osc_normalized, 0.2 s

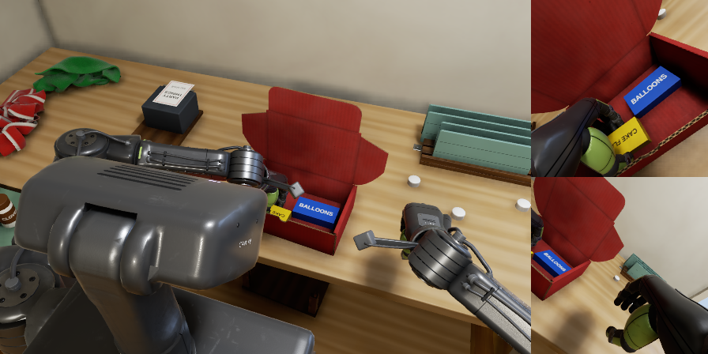R 436 -240 944, 26 2 -97, 96 9 26, 35, tips 15 22 124, 21 71 125, 4 72 125, -12 72 121, -28 74 109. L 520 52 829, -9 1 -100, -99 14 9, 40, tips 15 -18 124, 21 -73 126, 4 -72 125, -13 -72 122, -28 -69 110. Base. Camera -119 -171 1618, 66 25 -71, 33 -94 -2

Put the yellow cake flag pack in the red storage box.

[0.000, 0.000, 0.000, 0.000, 0.000, 0.000, 0.28, 0.000, 0.000, 0.000, 0.000, 0.000, 0.000, 0.000, 0.000, 0.000, 0.000, 0.000, 0.000, 0.000, 0.000, 0.000, 0.000, 0.000, 0.000, 0.000, 0.000, 0.000, 0.45, 0.001, 0.060, 0.009, 0.001, -0.035, 0.006, 0.004, -0.028, 0.007, -0.003, -0.012, 0.002, 0.000, 0.000, 0.000, 0.000, 0.000, 0.000]
